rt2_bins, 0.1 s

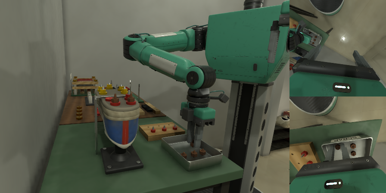R 505 27 25, 0 0 -100, 35 94 0, 23. L 473 253 295, -1 0 -100, 0 100 0, 110. Camera 1001 299 286, -68 -70 -21, -72 69 4

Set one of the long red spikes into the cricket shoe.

0 128 128 132 128 128 128 201 128 128 128 128 128 128 0
